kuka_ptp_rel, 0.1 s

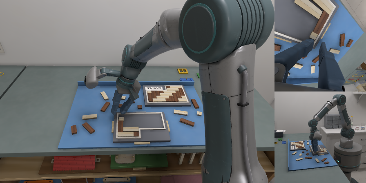R joints -8 19 110 23 50 -6, 517 142 60, 1 31 -95, 1 95 31, 21. Torso joints 29. Base. Camera -37 245 597, 75 -26 -61, -30 -95 4

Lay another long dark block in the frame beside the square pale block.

PTP_REL {A1 -0.94, A2 1.72, A3 -3.01, A4 -2.03, A5 2.41, A6 -3.62}
GRIP(60.9)
